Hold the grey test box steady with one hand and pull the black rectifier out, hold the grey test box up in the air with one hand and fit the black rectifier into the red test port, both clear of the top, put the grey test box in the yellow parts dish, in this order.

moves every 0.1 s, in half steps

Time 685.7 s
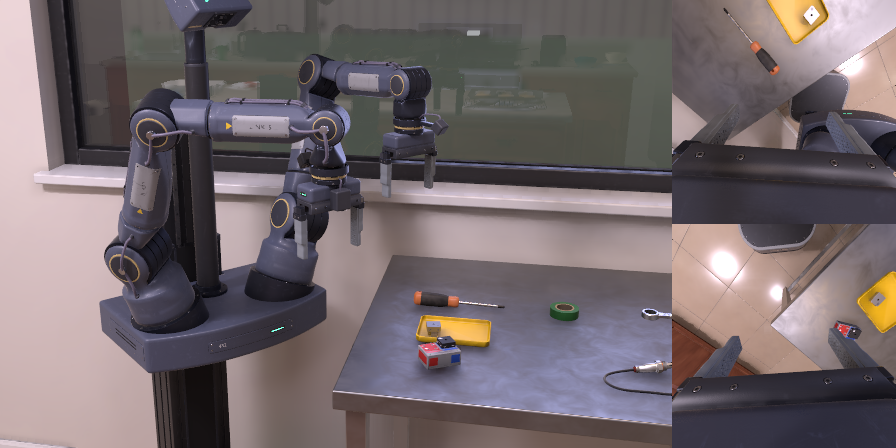C518 R502629608500600500580500560110e425570622 L544622682500600500420500440110e496567743

R498498501 L498498501
R504504502503506498500 L499504491500508500500
R512514504511516495500 L502512477500518500500
R524526504522528494500 L506524456500532500500
R537536507531540490500 L512532439500546500500
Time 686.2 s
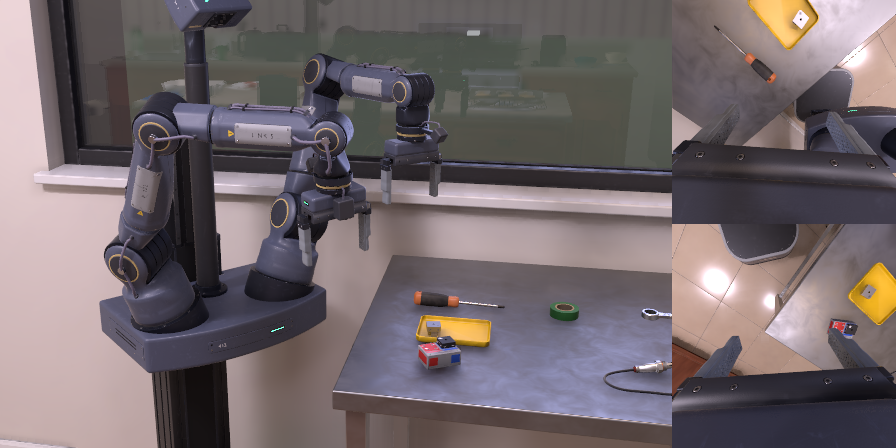C518 R506633609504599511588491547110e427572620 L545625675500600500411500455110e499567740

R546542509535548488500 L512538429500554500500
R547542508537550487460 L514540428499556498460
R547540508537548487500 L512540429499556498460
R547538508537548487500 L512538429499556498460
R549538507537550487500 L514538428500554500463
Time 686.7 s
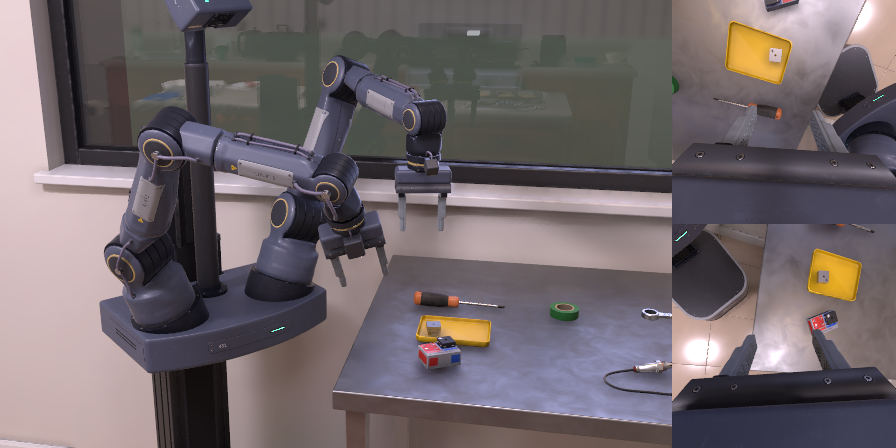C518 R520645611526589537596473497070e431577613 L549636655500600501400500506060e510566725

R549538507537550487500 L514540428500554500500
R550538504537548487500 L512540429497556499500
R550540504537550487500 L514540428497558499500
R549540503537550487500 L514540428499556498500
R549538503537550487500 L512542429499554498500
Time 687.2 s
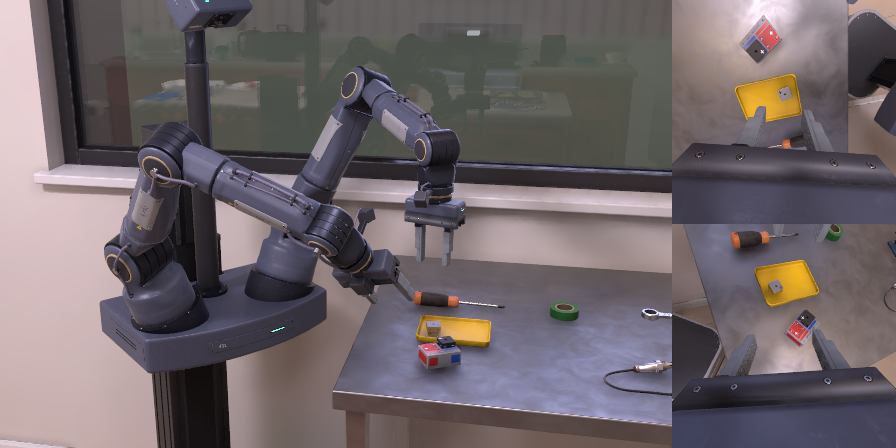C518 R533656612554571546580473446070e432583606 L554648636500600500416500554044e521570707

R549540503537550487500 L512544429500556500500
R546540502534550486500 L515546432500556500500
R546542502535550485500 L514552435499556498500
R543542501537548487500 L512556443497554499500
R534540502533544489500 L507558458498550501500
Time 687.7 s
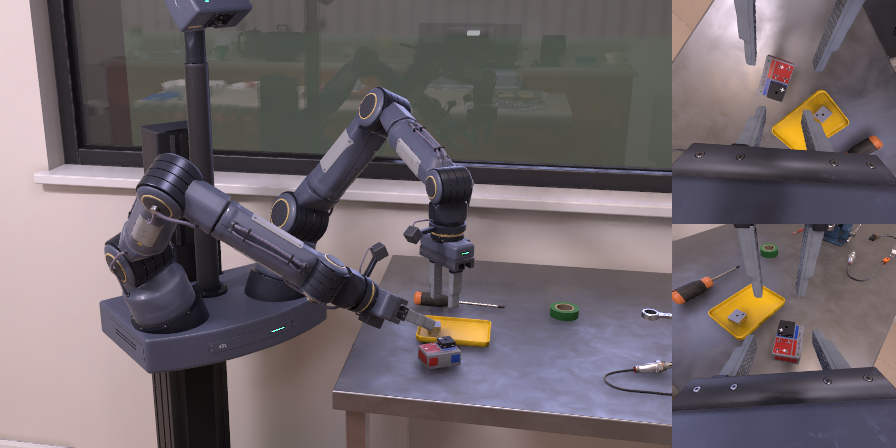C518 R546667612579550535545491411070e433594594 L558662619500600500453500588044e530580690

R528538504529540489500 L502558477499546498500
R519528505519528493500 L499550494499532498500
R511518503509512495500 L498534501
R505508504 L499518503
R501504502
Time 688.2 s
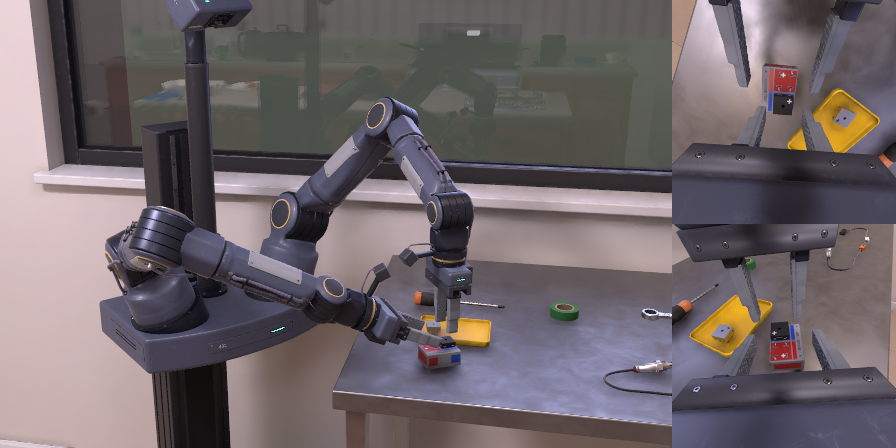C518 R550673612587542527529500404070e431613581 L558672617500600500470500596044e534584686

R499498503 L497500502500500500500
hold
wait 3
R498498504
L497496502
R497498502
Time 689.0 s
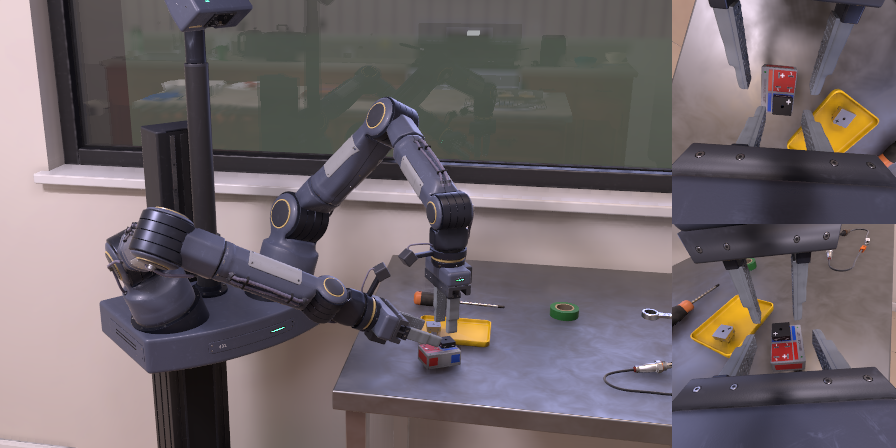C518 R550673613587542527530500404070e431613581 L558671617500600500470500596044e534584687

L498498501
hold
R501500502
R507506503 L501502502
R515514505 L503504501
R523522507 L504508500
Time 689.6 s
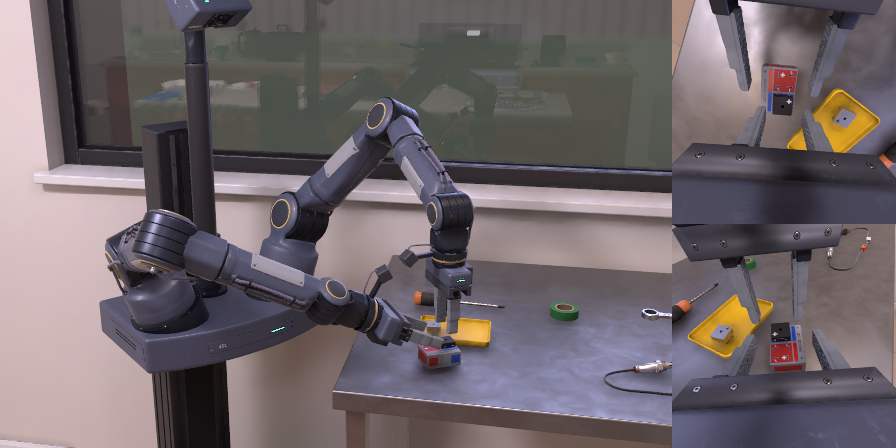C518 R552675613587542527530500404070e433615581 L558672617500600500470500596044e534585686

R528528506 L506512501
R529532508 L504516502
R524530509 L499518503
R520526509 L497518499
R516522507 L497518499
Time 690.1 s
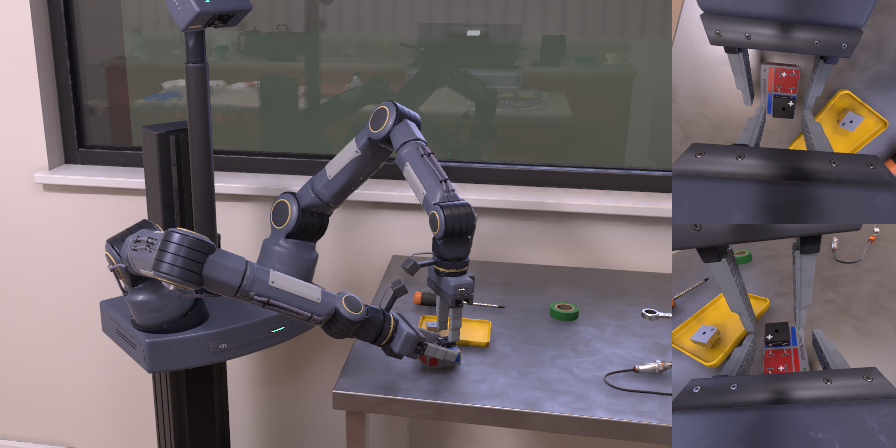C518 R559683615587542527530500405070e440623582 L559677617500600500470500596044e536586685

R512516504 L498518501
R507510503500500500460 L498516501
R501504502500500500460 L498510501
R498500501500500500460 L497506502
R498498501
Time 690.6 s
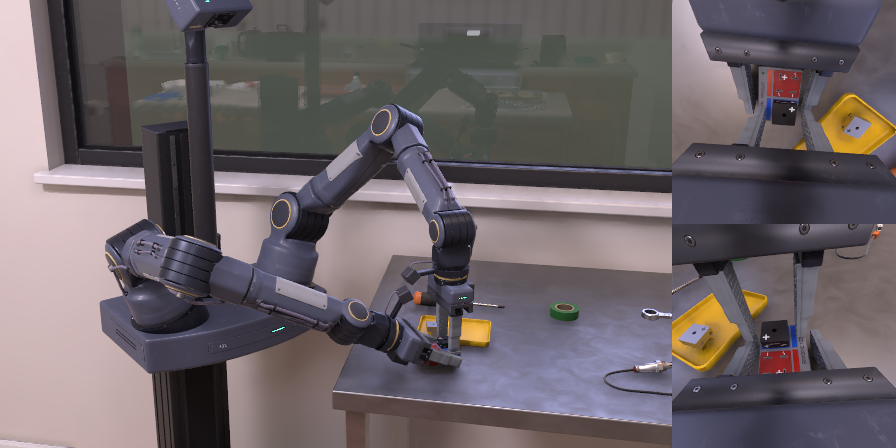C518 R561686616587542527530500405057e442626582 L559681617500600500470500596044e536587684

R498498501500500500460
R498498501500500500490 L498498501500500500460
R498498501500500500490 L498498501500500500460
R498498501500500500490 L498498501500500500460
hold
hold
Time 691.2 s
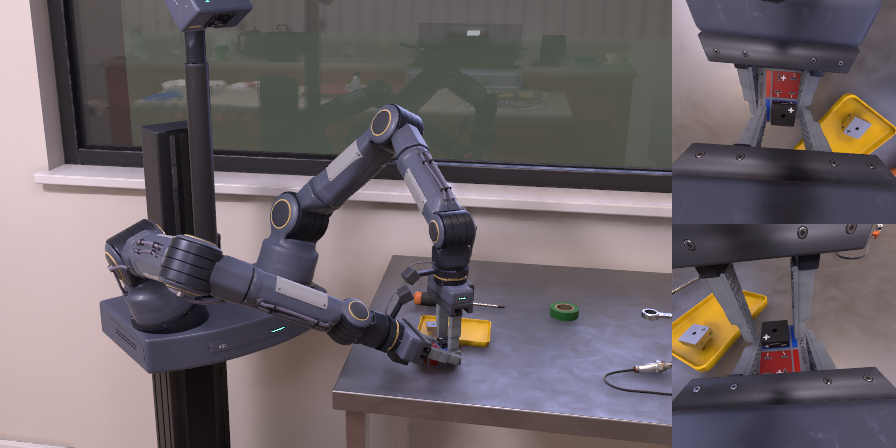C518 R561686615587542527530500405049e442626582 L559681617500600500470500596034e536588684

L498498501499500498465
hold
L498498501500500500500
hold
hold
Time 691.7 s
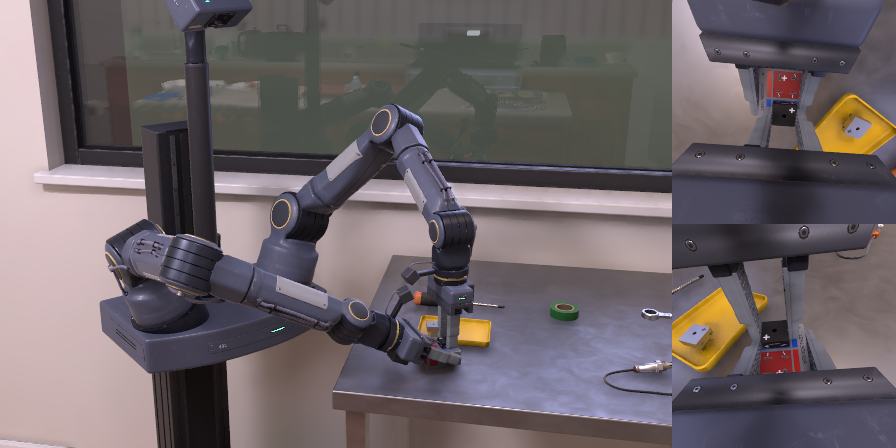C518 R561685616586542527530500405049e442626582 L559681617500600500470500596027e536587684

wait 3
R497500502
R497502502
R497506502 L498496501
R498512501 L498492501
R498514501 L498488501
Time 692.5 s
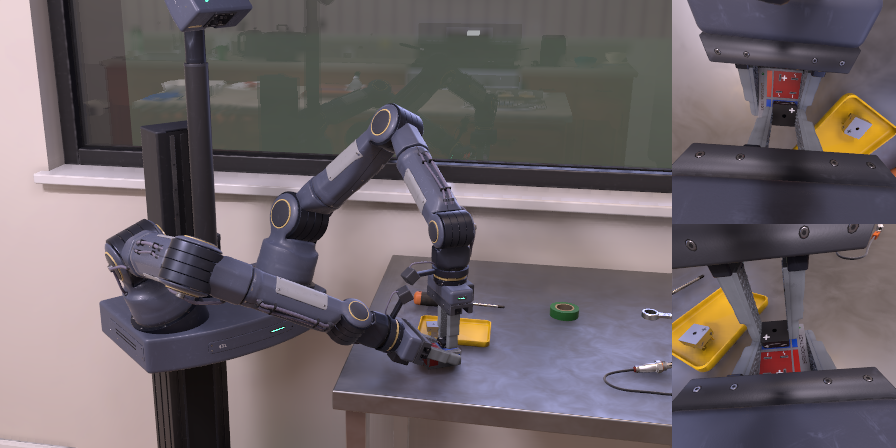C518 R561686616587542527530500405049e442626582 L559681617500600500470500595027e536587684

R497516499 L498482501
L497476499
L497470499
L497466499
R496518500 L496464500
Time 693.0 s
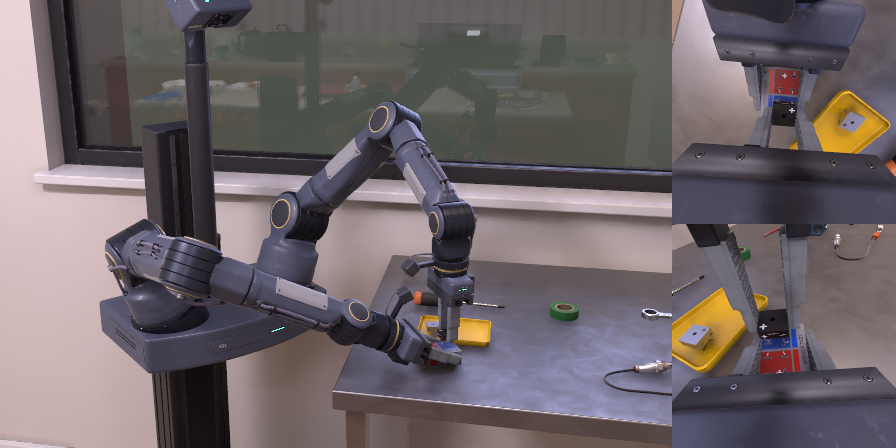C518 R562686616587542527530500405049e442627582 L559675617500600499470501595027e536586685

L497478502
R496512500 L498482501
R496508500 L500480500
R496504500 L498482501
R496502500 L498486501
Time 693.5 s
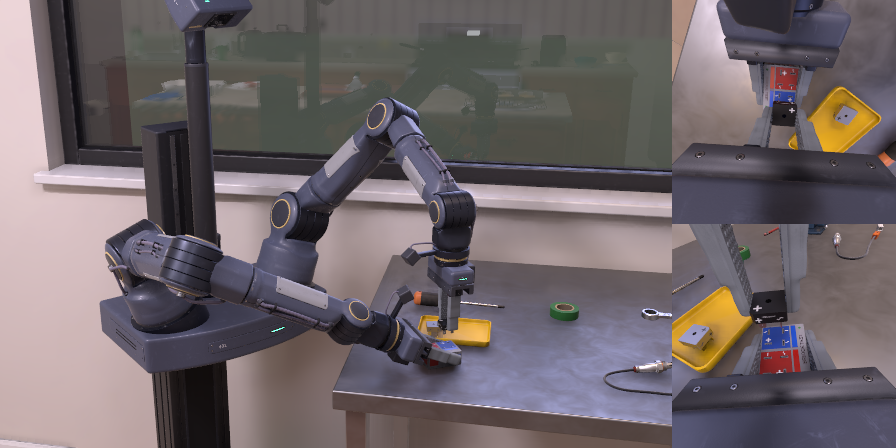C518 R561686616587542527530500405049e442626582 L559671617500600500470500596027e534585686

R496500500 L498492501
hold
hold
hold
R498500501500500500512 L497494502
L496488500500494500500
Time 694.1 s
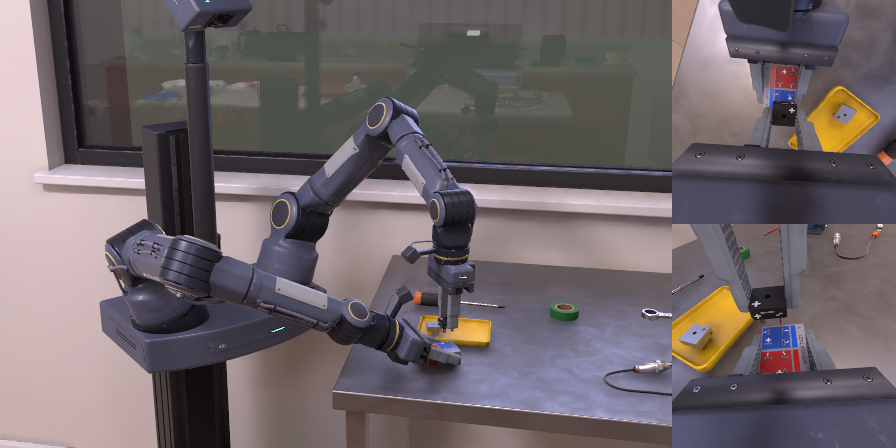C518 R561686616587542527530500405049e442626582 L559670617500600500470500595027e534584687

L494482501500472500500
L494478501500448500500
L493474500500436500500
R496498500 L493474500500434500500
R487496498 L490476499500434500500
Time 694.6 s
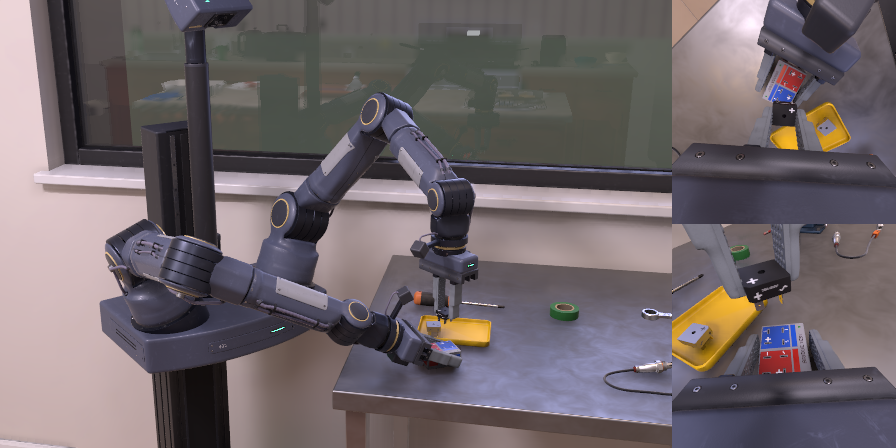C518 R561686616587542527530500405061e442626582 L558665617500600500433500574027e531581687

R481494495 L490478499500434500500
R472492494 L487478498500434500500
R469494491 L487480498500434500500
R472494494 L483482499500434500500
R481494495500498500460 L480486498500436500500
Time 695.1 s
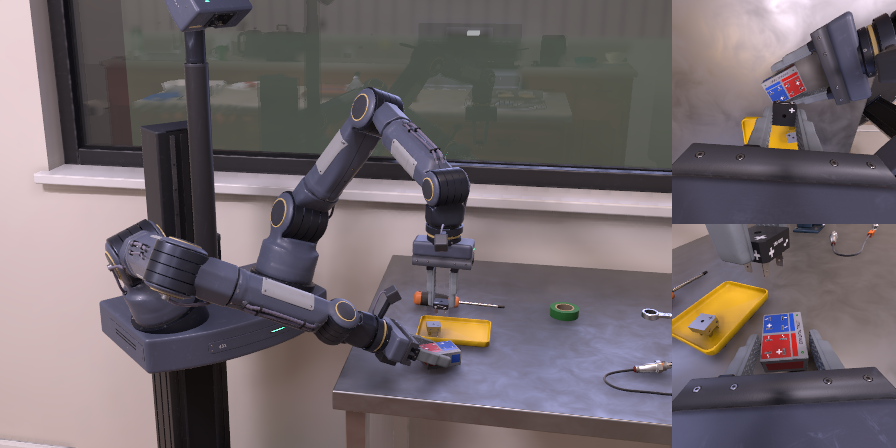C518 R555685614587542527530500405061e436626579 L555660616500600500402500522027e526578686

R490496499500498500460 L477490498500436500500
R496498500500500500460 L479492497500436500500
L482494497500448500500
R498500501500500500460 L487496498500466500500
R498500501500500500490 L491498501500482500500
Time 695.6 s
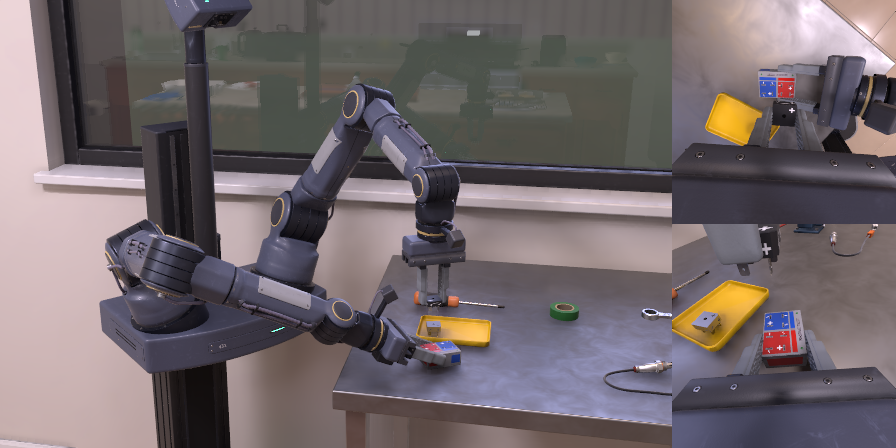C518 R554684613586542528530500405049e435625579 L550658615500600500404500473027e521576685

R498500501500500500490
R498500501500500500490
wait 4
L498498501
hold
hold
R498486501
R498470501
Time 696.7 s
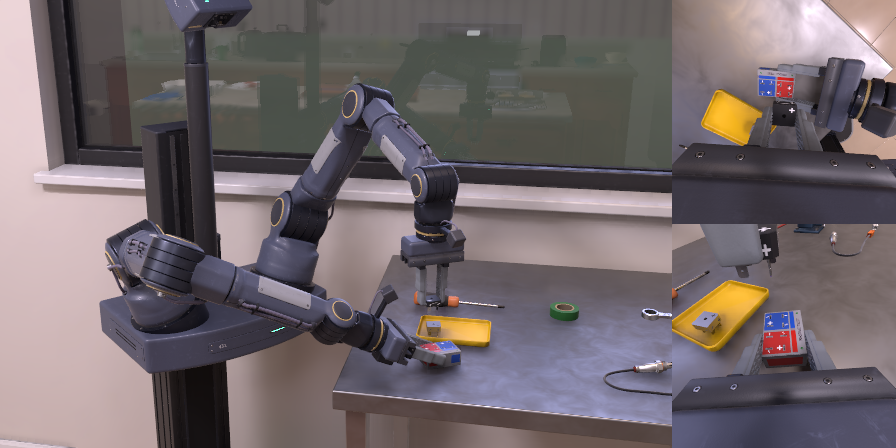C518 R554684613586542527530500405049e435624579 L550658615500600500404500470027e521576685

R499452503
R498442504
R499440503
R498446501
R500458500
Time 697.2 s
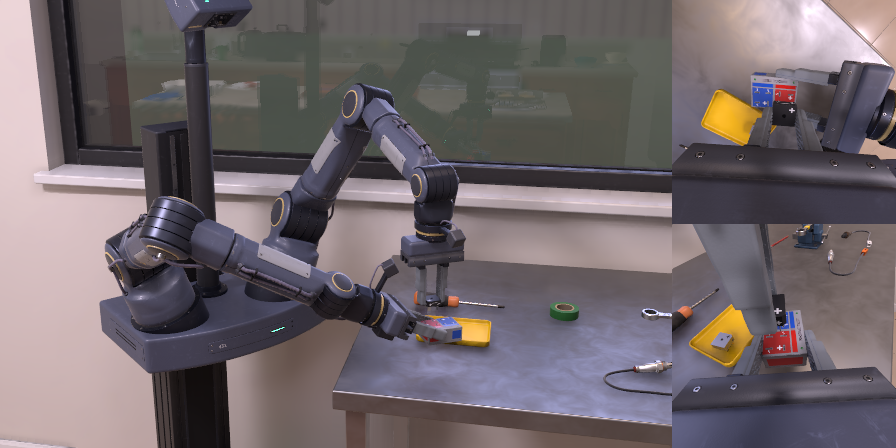C518 R554670613586542528530501405049e435608585 L550658615500600500404500470027e521576685

R498470501
R498484501
hold
hold
L498502501500498500500
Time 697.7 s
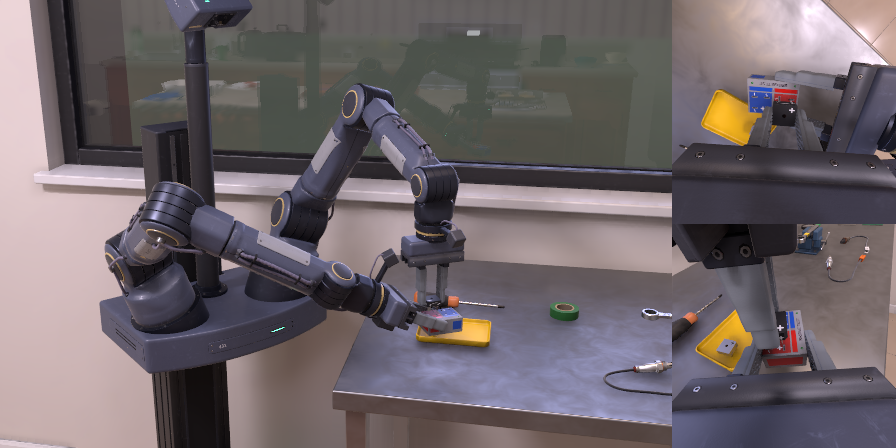C518 R554666613586542528530500405049e435604588 L550658615500600500404500470027e521576685

L497504499
L497506499
L498506501
L498508501
L498508501
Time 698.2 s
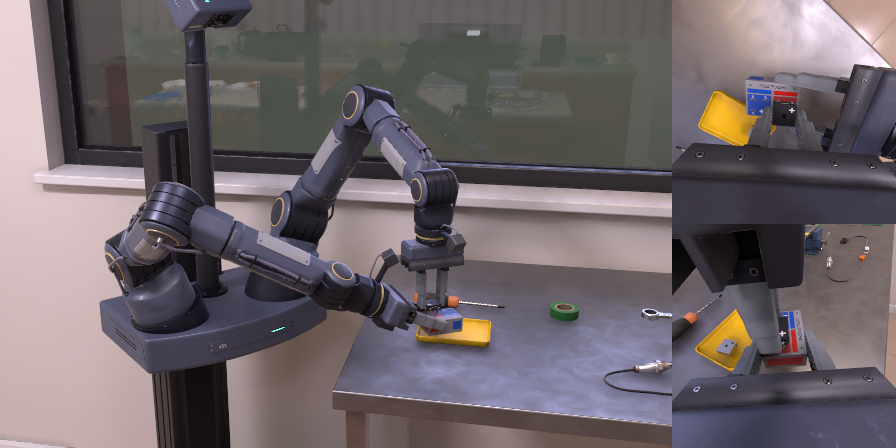C518 R554666613586542528530500405049e435604588 L550660615500600500405500470027e521577684

L498508501
L498508501
hold
hold
hold
R498492501501500497500 L498506501
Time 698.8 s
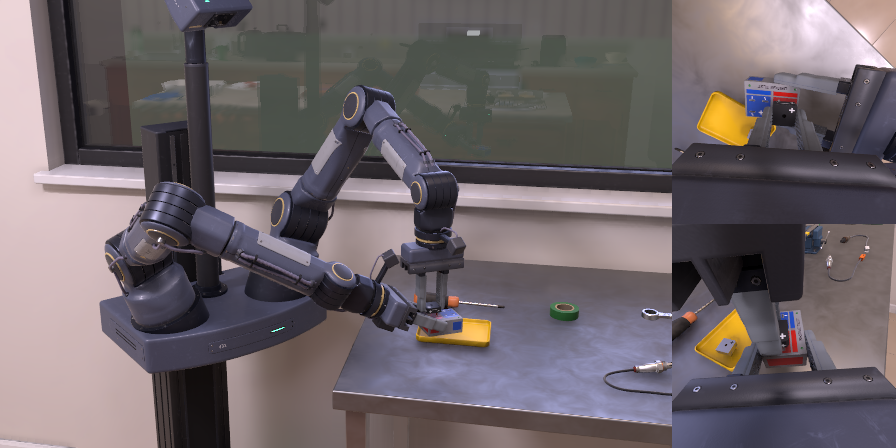C518 R554667613586542527530500405049e435604588 L550661615500600500405500470027e522577684

R498490501 L498512501
R498488501501500497500 L498518504
R499484503 L498522504
R499482503502500496500 L498522504
R498478504 L498524504
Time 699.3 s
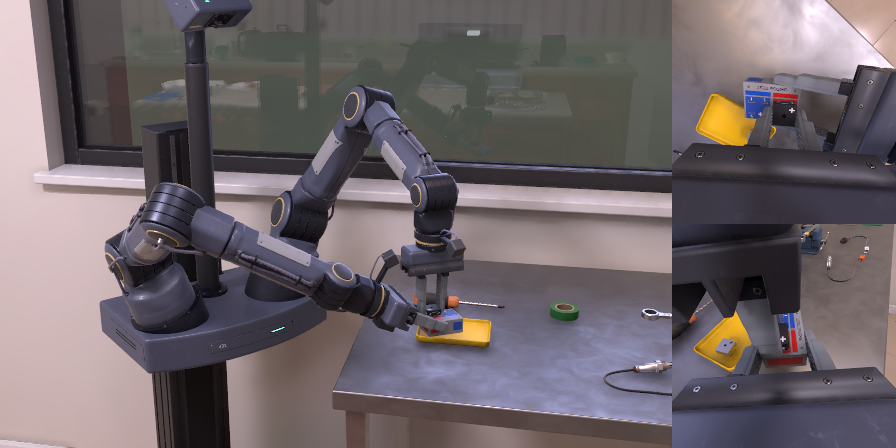C518 R554667613586542527530500405049e435605587 L550663615500600499405500470027e522577684

hold
R498480504501500494500 L498524504
hold
L497520502
R497486502503500498500 L497514502
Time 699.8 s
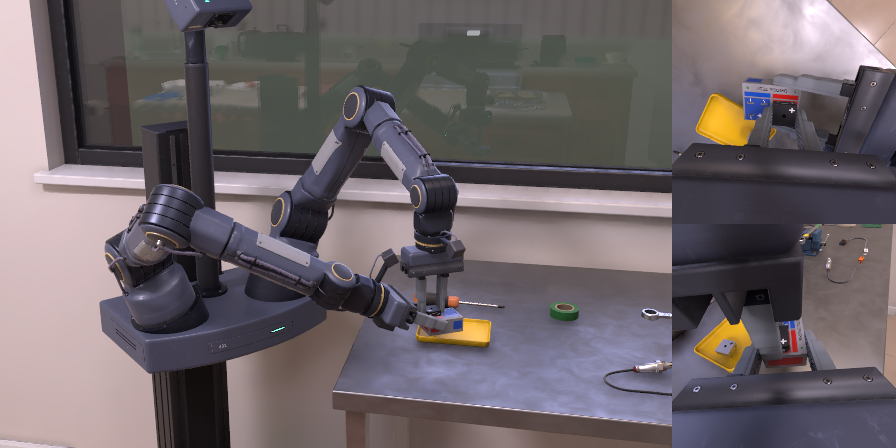C518 R554666613587542527530500405049e434605587 L550663615501600499405500470027e522577684

R497492502502500499500 L497508502
R497498502 L497502502
R497502502500500500500 L497498502
R496506500 L497496502
hold
R497506499
hold
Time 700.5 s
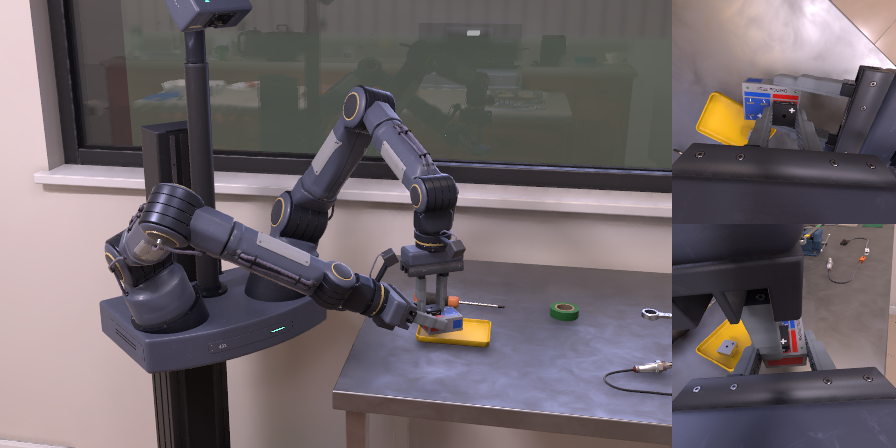C518 R554666613587542528530500405049e434605587 L550663615500600500405500470027e522577684

hold
R497504499 L497498499500500500514
R497502499 L497500499
hold
hold
hold
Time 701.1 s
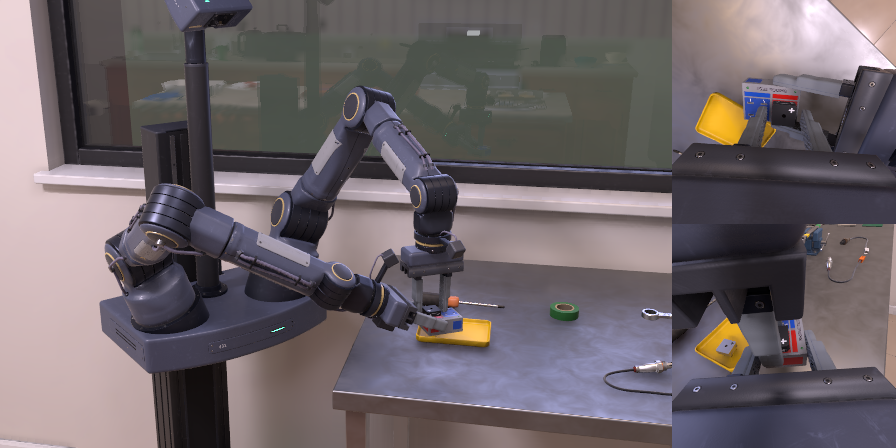C518 R554667613587542527530500405049e434605587 L550663615500600500405500470041e522577683

hold
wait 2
L498482504
L498462501
L505438490
R500498504 L516426476
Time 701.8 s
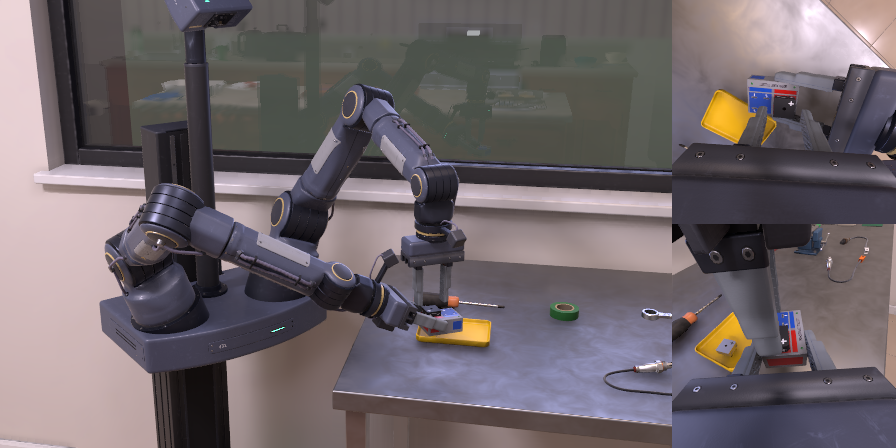C518 R554667613587542527530500405049e435605587 L551656614500600500405500470041e521576684

R507498519 L530434461
R518498541500502500500 L537448449
R532498567500504500500 L534464456
R541498585500506500500 L522478470
R546498596500506500500 L510488486
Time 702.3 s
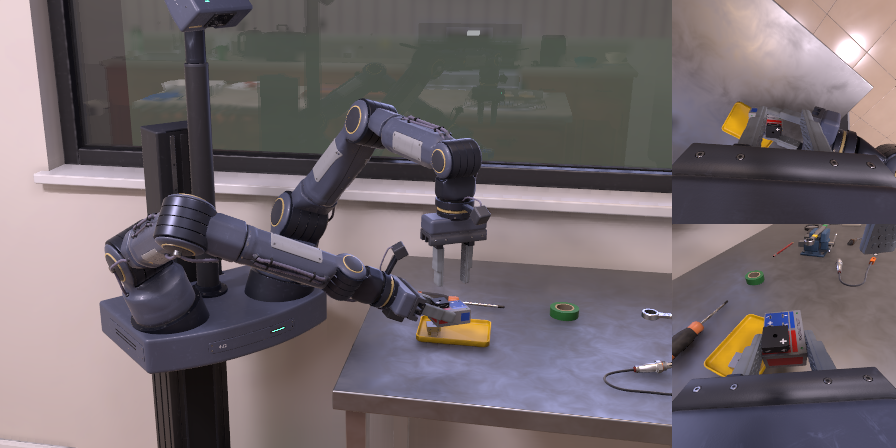C518 R560667626587542525528500404049e441611588 L558643604500600500405500470041e523583674

R544500595e562542520
R539516579500504500500e559552520
R530532564502506499500e550566512
R517538534e532564502
R503532512499502498500e513550494
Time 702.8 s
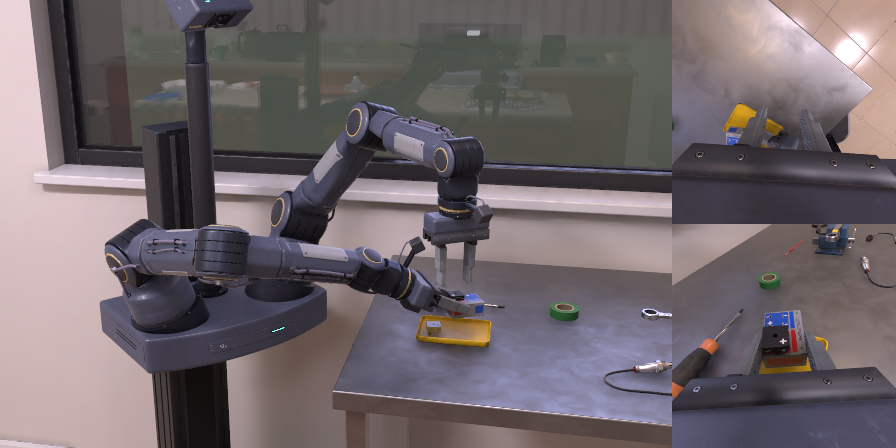C518 R570673644588542522524501403049e455625591 L559643603500600500405500470041e523583673

R497518502e504528495
R496506500
hold
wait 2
R498498501
R498504501
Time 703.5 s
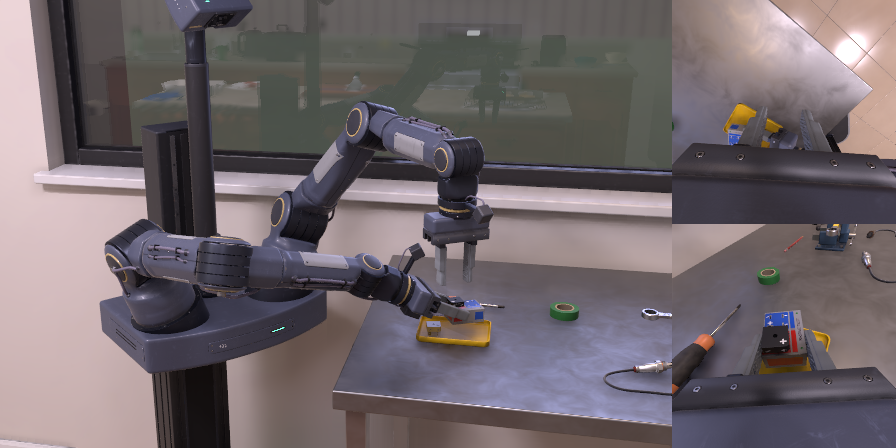C518 R570675644588542521523500403049e455628591 L559643603500600500405500470041e523583673

R496516500
R494526499
R496530500
R498526501
R497520499
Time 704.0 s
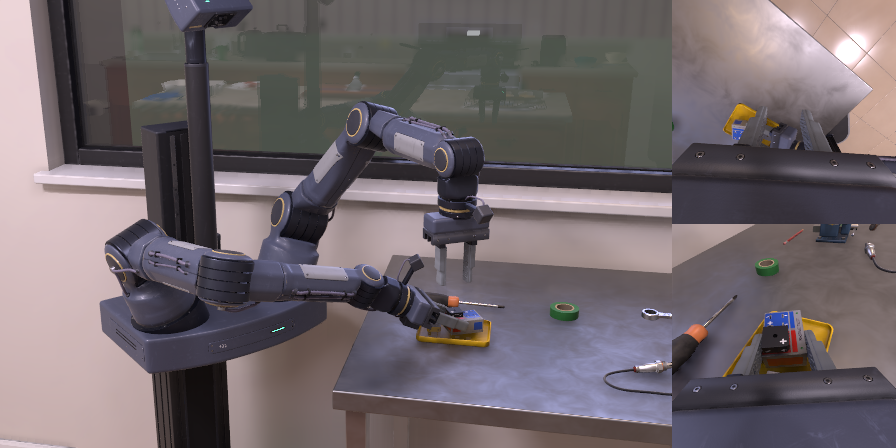C518 R570682644588542521523500403049e456635589 L559643603500600500405500470041e523583673

R497510499
R497504502
hold
hold
R498500501500500500511
hold
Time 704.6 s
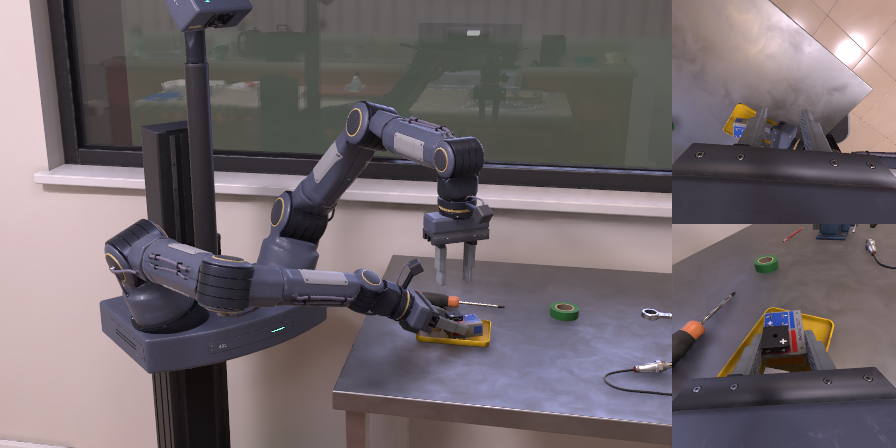C518 R570683644588542521523500403049e456637589 L559643603500600500405500470041e523583673

hold
hold
hold
hold
R498490501
R498474501
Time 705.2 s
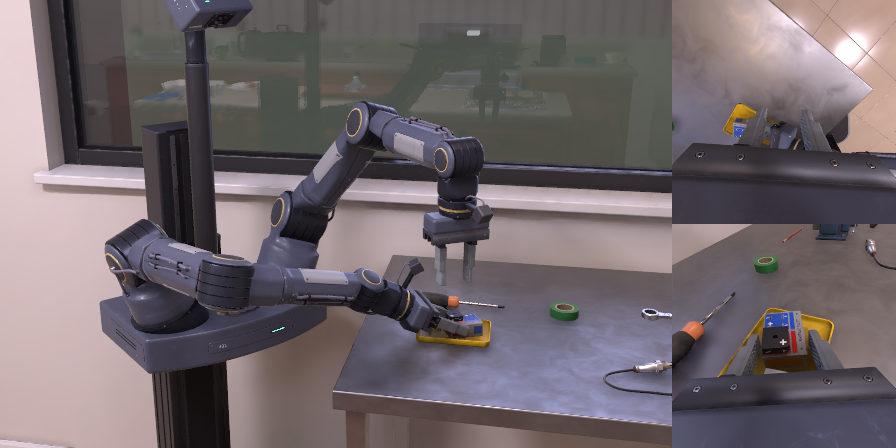C518 R570682644588542521523500403060e456637589 L559643603500600500405500470041e523584673

R491452501
R479434497
R461426491
R445426487
R443440488
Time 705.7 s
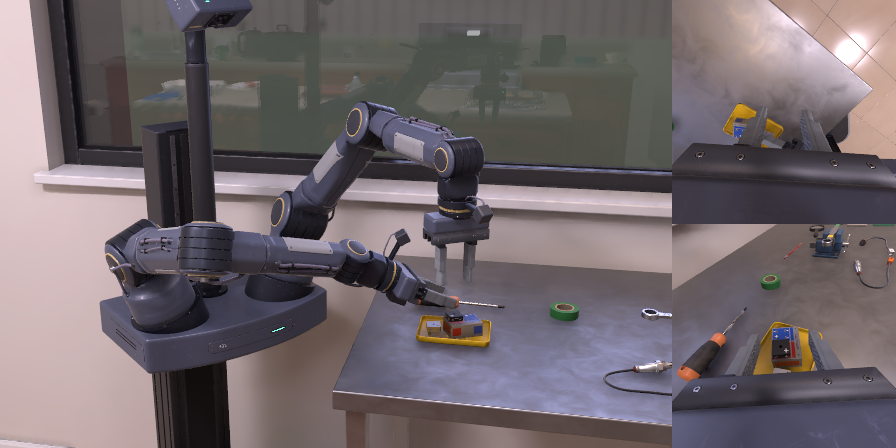C518 R561665642588542521523500403060e448621588 L559643603500600500405500470041e523583673

R457456491
R474474495
R487488498 L498498501
hold
hold
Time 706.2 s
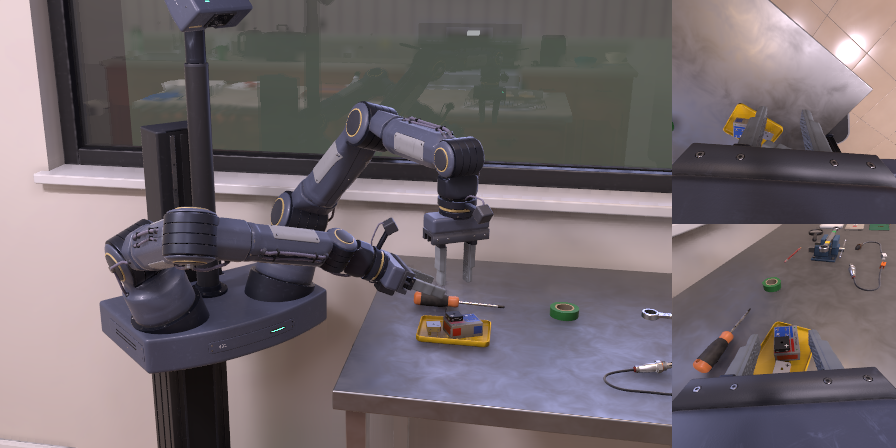C518 R556661641588542521523500403060e442614587 L559643603500600500405500470041e523584673

hold
hold
hold
hold
hold
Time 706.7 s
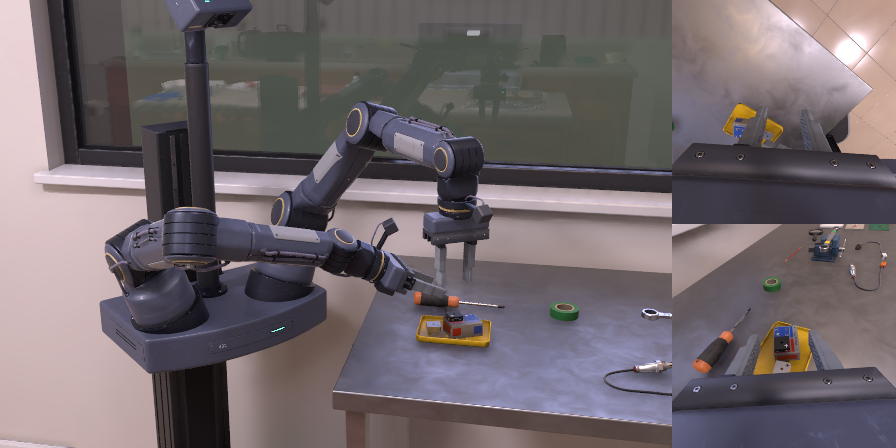C518 R556661641588542521523500403060e442614587 L559643603500600500405500470041e523584673

hold
hold
hold
hold
hold
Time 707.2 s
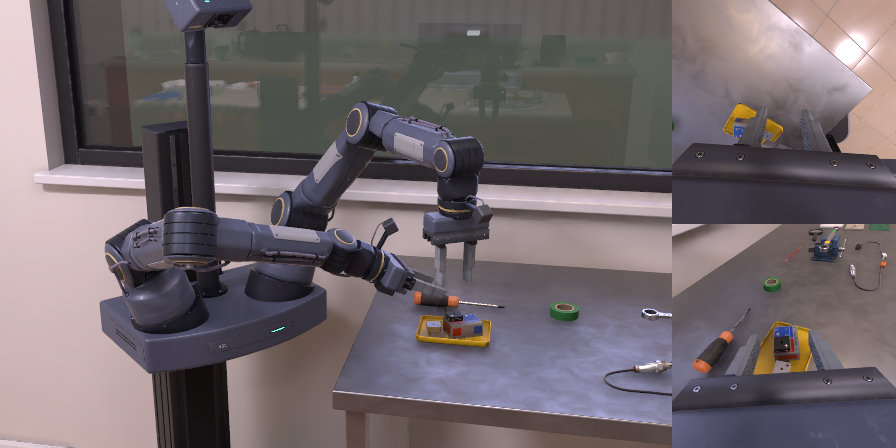C518 R556661641588542521523500403060e442614587 L559643603500600500405500470041e523584673

done
